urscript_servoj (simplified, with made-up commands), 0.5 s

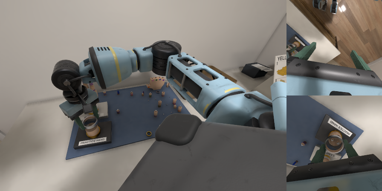R joints 124 36 -94 98 -87 88 -122, 528 -168 109, 0 0 -100, -6 100 0, 57. L joints 142 40 -62 119 130 -115 93, 322 174 366, 0 0 -100, 0 100 0, 110. Torso joints 377. Base. Head -52 40. Camera 177 -67 489, 47 -61 -64, -79 -61 0
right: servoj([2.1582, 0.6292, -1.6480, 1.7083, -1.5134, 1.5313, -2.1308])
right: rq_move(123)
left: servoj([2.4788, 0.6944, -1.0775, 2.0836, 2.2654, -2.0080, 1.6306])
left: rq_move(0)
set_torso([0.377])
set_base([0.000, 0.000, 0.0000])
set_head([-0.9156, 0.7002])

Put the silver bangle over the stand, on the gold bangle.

right: servoj([2.1562, 0.6189, -1.6629, 1.7055, -1.5173, 1.5117, -2.1246])
right: rq_move(146)
left: servoj([2.4804, 0.6939, -1.0769, 2.0826, 2.2662, -2.0084, 1.6308])
